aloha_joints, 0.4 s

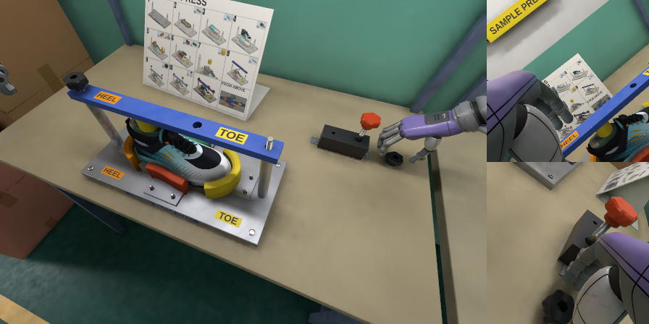R joints 102 65 -98 63 134 -60 -88, 511 -398 36, 0 0 -100, 38 93 0, 56, tips 15 11 124, 21 83 126, 4 81 126, -12 83 122. L joints 145 111 -93 133 110 -58 -12, 369 309 317, 28 -19 -94, -77 54 -34, 50, tips 15 -14 124, 21 -79 125, 4 -80 125, -12 -80 122. Torso joints 420. Base. Head 0 54. Camera 163 0 491, 58 0 -81, 0 -100 0
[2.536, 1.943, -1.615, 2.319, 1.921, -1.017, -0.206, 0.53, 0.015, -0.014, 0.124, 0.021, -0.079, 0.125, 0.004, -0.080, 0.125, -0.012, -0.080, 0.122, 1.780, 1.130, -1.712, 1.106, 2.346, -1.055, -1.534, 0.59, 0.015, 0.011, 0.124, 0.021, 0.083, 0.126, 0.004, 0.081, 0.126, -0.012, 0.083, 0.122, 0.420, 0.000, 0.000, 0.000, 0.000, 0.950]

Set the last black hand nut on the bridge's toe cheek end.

[2.536, 1.942, -1.614, 2.320, 1.920, -1.017, -0.204, 0.53, 0.015, -0.013, 0.124, 0.021, -0.079, 0.125, 0.004, -0.080, 0.125, -0.012, -0.079, 0.122, 1.739, 1.109, -1.700, 1.072, 2.361, -1.041, -1.567, 0.21, 0.015, 0.027, 0.124, 0.021, 0.068, 0.125, 0.004, 0.068, 0.125, -0.012, 0.070, 0.122, 0.420, 0.000, 0.000, 0.000, 0.001, 0.949]
